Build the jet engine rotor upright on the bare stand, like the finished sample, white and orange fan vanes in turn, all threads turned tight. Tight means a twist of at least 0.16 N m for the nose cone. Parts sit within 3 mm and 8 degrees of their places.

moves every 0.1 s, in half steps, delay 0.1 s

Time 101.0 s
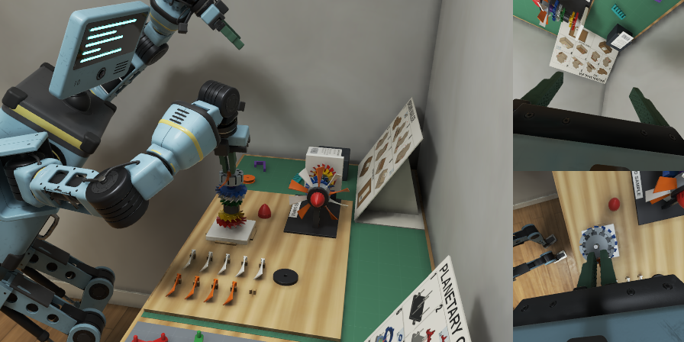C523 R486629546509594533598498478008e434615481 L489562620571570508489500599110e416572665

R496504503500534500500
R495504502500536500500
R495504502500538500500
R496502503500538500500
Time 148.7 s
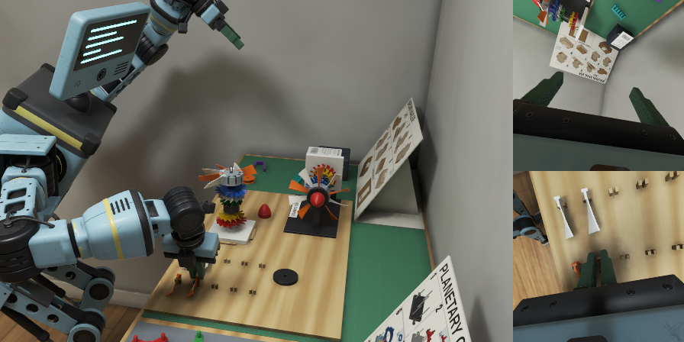C523 R470670493506594534598501480008e394628452 L489562620571570508489500599110e416572664

R505444521
R510428541e533482510
R518426561
R523432574
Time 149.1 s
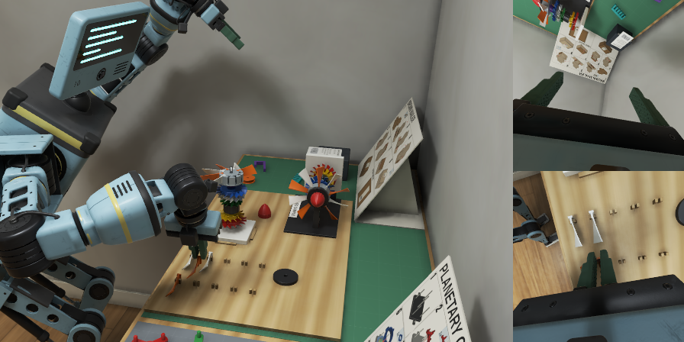C523 R472657499507594534598500480008e398626453 L489561620571570508489500599110e416572665

R523438582
R523436582
R523436582
R523436582e559468546
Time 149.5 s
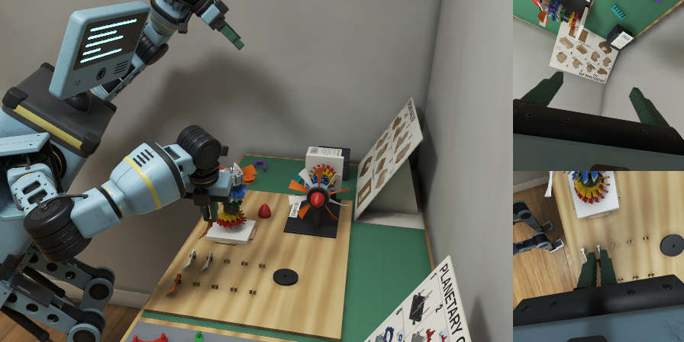C523 R478642518506594534598500480008e415620462 L489562620571570508489500599110e416572665

R523436582e559462551
R523436582e556464553
R522438579e555462560
R522442576
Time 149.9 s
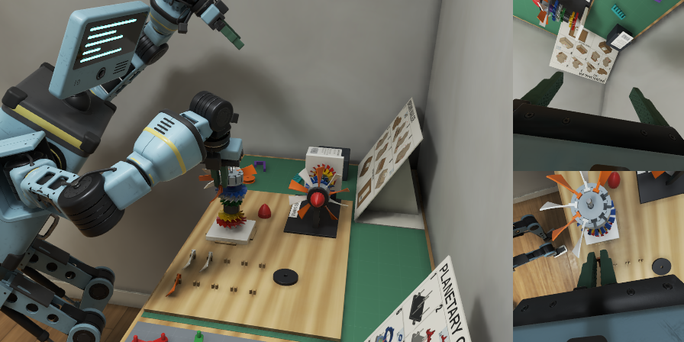C523 R483629534507594534598500480008e424614471 L489562620571570508489500599110e416572665

R518462561
R513482545
R507506522
R503520508
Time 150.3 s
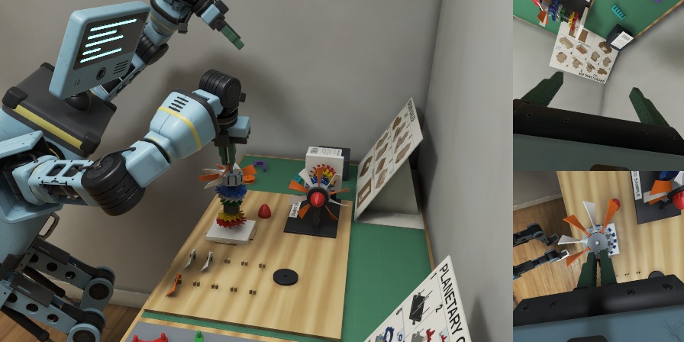C523 R486623546507594534598500480008e432608481 L489562621571570508489500599110e416572665

R500518500
R500508500
hold
hold
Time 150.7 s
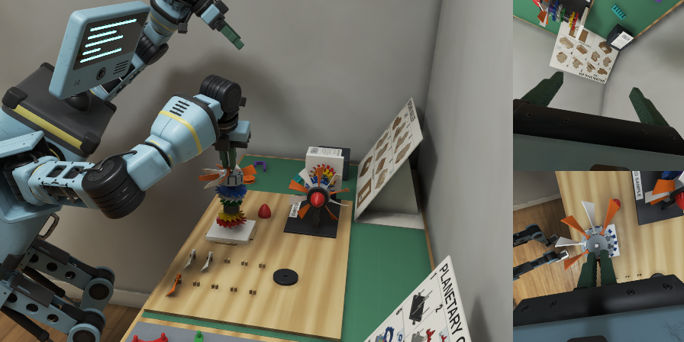C523 R486625546507594534598500480008e433610481 L489562620571570508489500599110e416572665

hold
R500504500499496497500
R499508502500494496500
R499508502499496497500
R500508500
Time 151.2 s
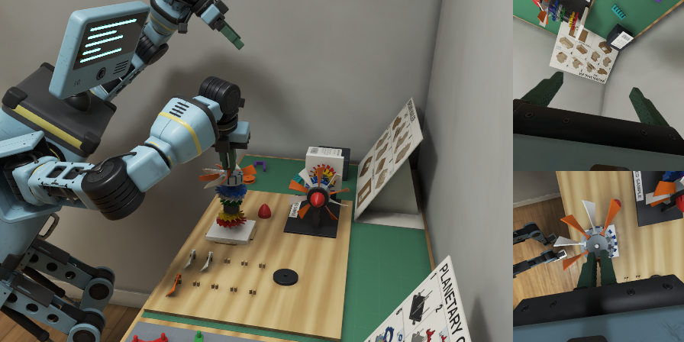C523 R486627546508594534598498482008e432610481 L489562620571570508489500599110e416572665

R500510500
R500510500
R500508500500506500500
R499506502500512500500
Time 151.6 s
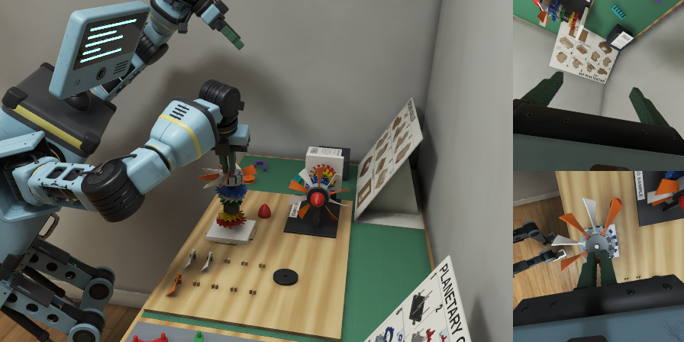C523 R486628546508594533598498482008e432611480 L489562620571570508489500599110e416572665

R497506501500522500500
R496506500500532500500
R495504502500536500500
R495502502500536500500
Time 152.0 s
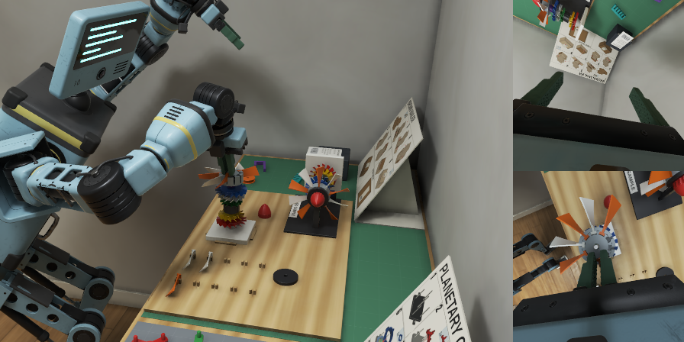C523 R485630546515594531592498461008e431611478 L489562620571570508489500599110e416572665

R496500503500536500500
R496500503500536500500e490488493
R495500504500536500500
R496500503500534500500
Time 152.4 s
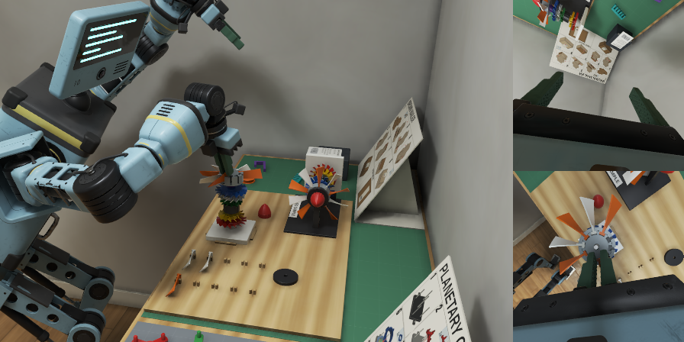C523 R485630547522594526580498440008e429610477 L489562620571570508489500599110e416572665

R496500503500530500500
R496500503500524500510
R499500502500514500509
hold
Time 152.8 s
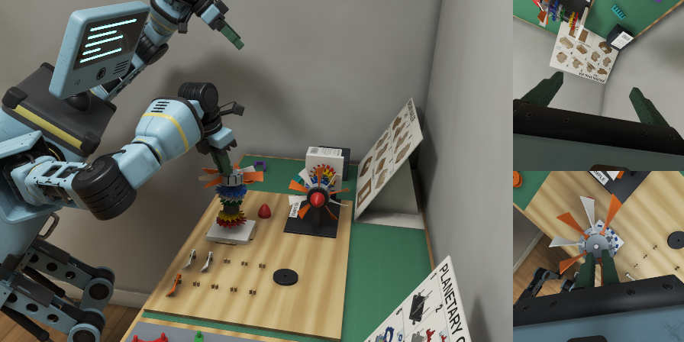C523 R484630548527594521567498425018e429609477 L489562620571570508489500599110e416572665

R500500500
hold
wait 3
R500486500500498500500
R498468499500494500500
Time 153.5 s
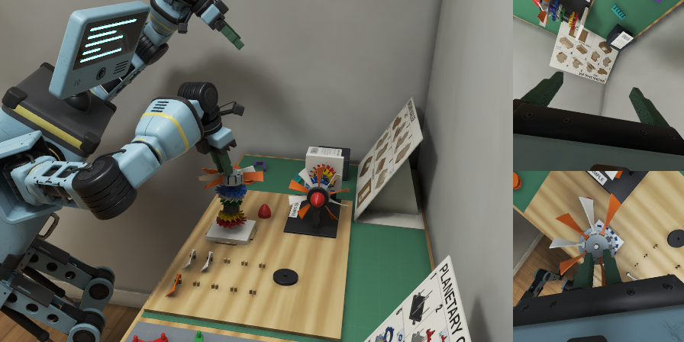C523 R484630547527594521566498425017e429608478 L489562620571570508489500599110e416572665

R497446489500486500500
R493438474502480501521
R487450451502478501500
R485474434499478502500
